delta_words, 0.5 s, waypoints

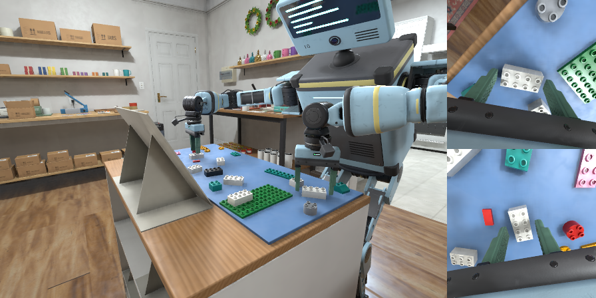R -137 253 1015, 0 100 1, -50 -1 86, 45. L 253 273 599, 0 100 0, -94 0 34, 78. Base. Camera 304, -1 24 97, 100 2 0

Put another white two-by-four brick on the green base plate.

R right 0 L down 2 close 40 B500500500
